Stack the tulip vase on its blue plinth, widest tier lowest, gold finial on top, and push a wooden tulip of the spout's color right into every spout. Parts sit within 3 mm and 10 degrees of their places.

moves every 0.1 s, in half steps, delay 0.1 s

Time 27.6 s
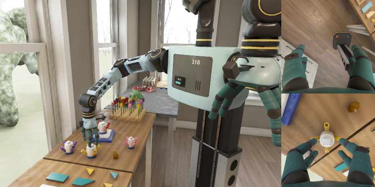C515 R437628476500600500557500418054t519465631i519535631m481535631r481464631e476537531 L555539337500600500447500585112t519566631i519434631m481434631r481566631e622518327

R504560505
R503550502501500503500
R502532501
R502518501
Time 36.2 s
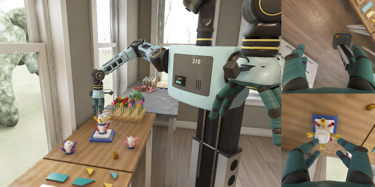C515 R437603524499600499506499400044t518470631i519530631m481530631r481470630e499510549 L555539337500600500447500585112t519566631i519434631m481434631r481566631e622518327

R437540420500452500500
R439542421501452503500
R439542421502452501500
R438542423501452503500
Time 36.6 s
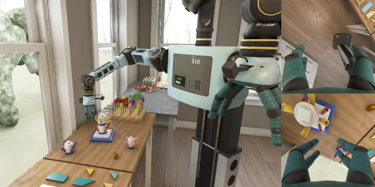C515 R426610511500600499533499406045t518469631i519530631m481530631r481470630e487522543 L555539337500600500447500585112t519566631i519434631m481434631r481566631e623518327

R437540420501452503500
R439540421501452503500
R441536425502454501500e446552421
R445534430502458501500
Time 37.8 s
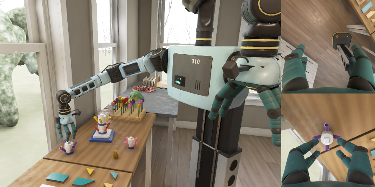C515 R404625483500600500576500435045t518469631i519530631m481530631r481470630e468543515 L555539337500600500447500585112t519566631i519434631m481434631r481566631e623518327

hold
R503512507
R502526511
R502546511
R503558507
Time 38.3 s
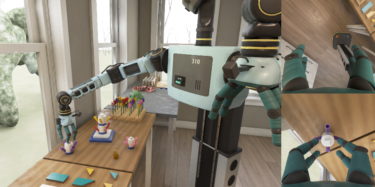C515 R404628484500600500576500435045t518469631i519530631m481530631r481470630e468544514 L555539337500600500447500585112t519566631i519434631m481434631r481566631e623518327

R503558502
R503548499
R502532501
R502518501
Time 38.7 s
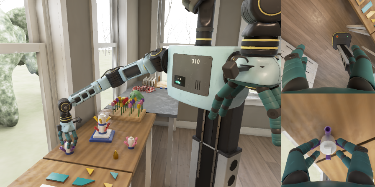C515 R404637485500600500576500435045t518469631i519530631m481530631r481470630e468548509 L555539337500600500447500585112t519566631i519434631m481434631r481566631e623518327

hold
R502500501
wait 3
Rt500511500i500489500m500489500r500511500
Ri500488500r500511500
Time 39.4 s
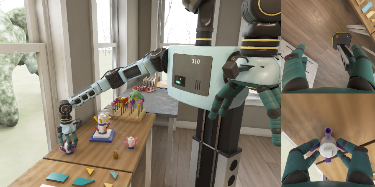C515 R404639485500600500576500435045t518469631i519530631m481530631r481470630e468549508 L555539337500600500447500585112t519566631i519434631m481434631r481566631e623518327

Rt500511500i500488500m500489500r500511500
Rt500502499i500496499m500497499r500503499
Rt500513495i500478491m500479492r500520493
Rt500523489i500465481m500466482r500533483
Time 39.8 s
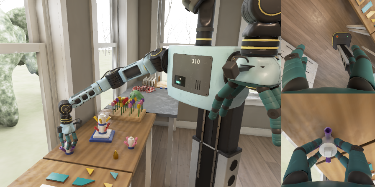C515 R404639485500600500576500435028t518478631i519522631m481522631r481478631e468549508 L555539337500600500447500585112t519566631i519434631m481434631r481566631e623517327

R502490501t500522490i500467482
R502476501i500468483m500469484r500530484
R511452509
R524428525t500520492
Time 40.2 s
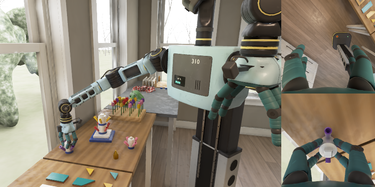C515 R403637485500600500576500435024t519480629i519520630m481519630r481481630e468549509 L555539337500600500447500585112t519566631i519434631m481434631r481566631e623518327

R543410548500502500500t500521491i500466481m500467482r500532483
R557404567500506500500t499524489i500462477m500464478r500536479
R569404579t499527486i500459473m500461474r500539475
R573408584498508499500t499528485i500457470m500459472r500540473
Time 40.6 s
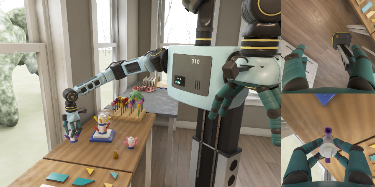C515 R410623493499600500575501434024t520480629i519520630m481518630r481481630e472540524 L555539337500600500447500585112t519566631i519434631m481434631r481566631e623518327

R576410586499508497500
R575412587499508497500
R575412587499506497500
R577414589499506497500
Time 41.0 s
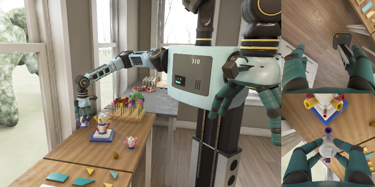C515 R422607507498600500572501430023t520481629i519520630m481518630r481482629e484525540 L555539337500600500447500585112t519566631i519434631m481434631r481566631e623517327

R578418587499506497500
R578426587499506497500e591430536
R571444578499506497500
R558472565
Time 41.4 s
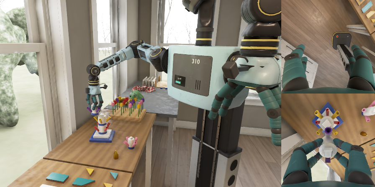C515 R435594522499600500569501428023t520481629i519520630m481518630r481482629e499511549 L555539337500600500447500585112t519566631i519434631m481434631r481566631e623517327

R543500548
R526522530
R512526515
R506520506501502498500
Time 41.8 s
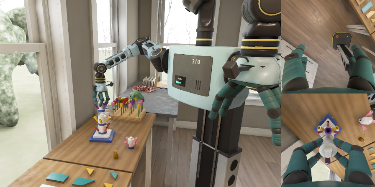C515 R442594530499600499568500427023t520481629i519520630m481518630r481482629e507505551 L555539337500600500447500585112t519566631i519434631m481434631r481566631e622518327

R503510502
hold
hold
hold
hold
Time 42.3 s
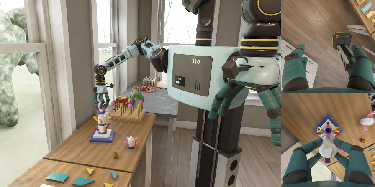C515 R442596530500600500568500426023t520481629i519520630m481518630r481482629e506506551 L555539337500600500447500585112t519566631i519434631m481434631r481566631e622518327

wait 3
R501498498499498502500
R502500497497496501500t498527486i501457470m501460472r501540473
R502504497496494500500i501457470m501460472r501540473
R502508497i501457470m501460472r501540473
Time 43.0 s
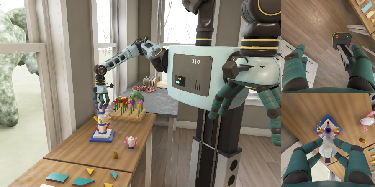C515 R442596530500600499569499427023t519481629i519520630m481518630r481482629e507506551 L555539337500600500447500585112t519566631i519434631m481434631r481566631e622518327

R501510498i501457470m501460472r501540473
R502510501i501457470m501460472r501540473
R503510502i501457470m501460472r501540473
R504510500i501457470m501460472r502540473
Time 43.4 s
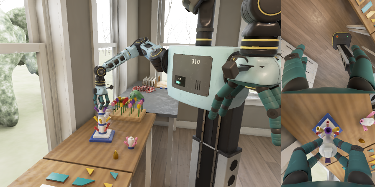C515 R442598530500600498570498428023t519481629i519520630m481518630r481482629e506507551 L555539337500600500447500585112t519566631i519434631m481434631r481566631e622518327

R503510499i501457470m502460472r502540474
R503510499i502457470m502460472r502540474
R502510501i502457469m502460472r502540473
R502510501i502457469m502460472r502539473
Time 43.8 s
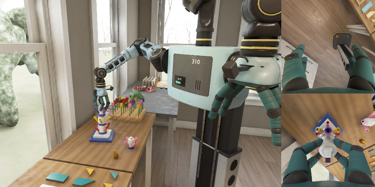C515 R442601530500600498570498428023t519481629i519520630m481518630r481482629e505507551 L555539337500600500447500585112t519566631i519434631m481434631r481566631e622518327

Ri502457469m502460471r502539473
R503502499i502457470m502460472r502540473
R503500499i502457470m502460472r502539473
Ri502457470m502460472r502539473
Ri502457470m502460472r502539473
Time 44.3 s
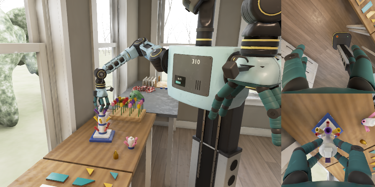C515 R442602530500600498570498428023t519480629i519520630m481518630r481482629e504507551 L555539337500600500447500585112t519566631i519434631m481434631r481566631e622518327

Ri502457470m502460472r502540474
Rt499515495i501475489m501477489r501523490
Rt500499500i500499500m500499500r500500499
Rt500498500i500502500m500502500r500498500
Rt500497500i500504500m500503500r500497500
hold
hold
Rt500499500m500501500
hold
hold
Rt500501500
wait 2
R502490501
R503478499
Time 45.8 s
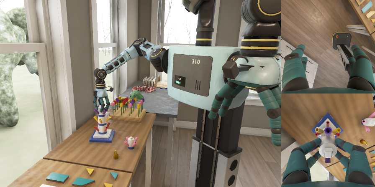C515 R442602530500600498570498428032t519476630i519524630m481522630r481477630e504508551 L555539337500600500447500585112t519566631i519434631m481434631r481566631e622518327

R503454499
R503426499
R503416499t500499500i500501500m500503500r500498500e532484506
R503424495t499497501i500502501m500504501r500497501
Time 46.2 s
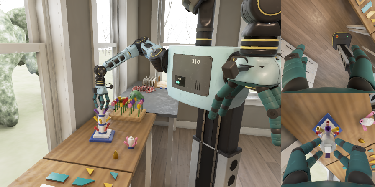C515 R442596530500600498570499428032t519477630i519524630m481522630r481477630e507505551 L555539337500600500447500585112t519566631i519434631m481434631r481566631e622518327

R503450476r500496501
R502478449i500502500
R505506418500502500500t500499501i500501500m500502500
R513530393500504500500
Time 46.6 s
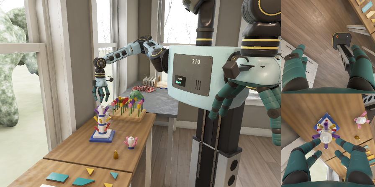C515 R442585526500600498570499428036t519474631i519526631m481526631r481474631e509504552 L555539337500600500447500585112t519566631i519434631m481434631r481566631e622518327

R530550382500506500500t500499500m500501500
R545562384500506500500
R561572396500506500500
R576576413500506500500
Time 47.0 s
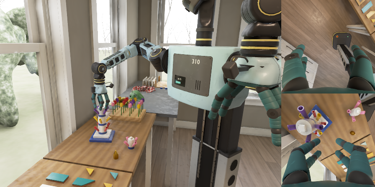C515 R446593507500600499568499426038t519473631i519527631m481527631r481473631e502507550 L555539337500600500447500585112t519566631i519434631m481434631r481566631e622518327

R590580432500506500500
R602580451499506502500
R611580471499506502500
R615576490500506500500
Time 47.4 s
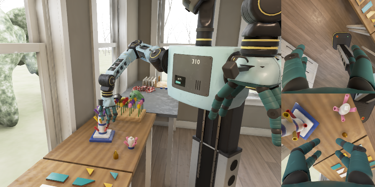C515 R460606495500600500565500424038t519473631i519527631m481527631r481473631e497511548 L555539337500600500447500585112t519566631i519434631m481434631r481566631e622518327

R613570505498506499500
R604560516498506499500
R589548521
R570536523
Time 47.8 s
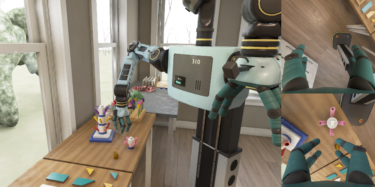C515 R479619494499600500562500422038t519473631i519527631m481527631r481473631e495512548 L555539337500600500447500585112t519566631i519434631m481434631r481566631e622518327

R551526520
R532518513
R516510508
hold
